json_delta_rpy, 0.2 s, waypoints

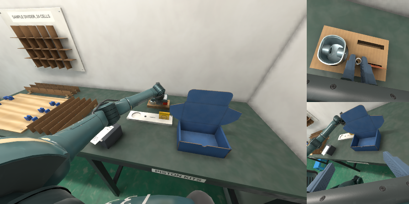R 280 -314 329, 54 67 -52, 56 -74 -37, 110. L 718 220 41, 56 12 -82, 20 -98 0, 13. Base. Head 22 36. Camera 111 33 497, 76 30 -58, 37 -93 0

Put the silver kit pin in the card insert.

{"right": {"position": {"x": 0.1, "y": 0.0, "z": 0.0}}, "left": {"position": {"x": 0.0, "y": 0.0, "z": -1.0}, "rotation": {"roll": -0.1, "pitch": 0.1, "yaw": 0.0}, "grip": 0.26}, "base": {"forward": -0.2, "left": 0.0, "turn_left": 0.0}}
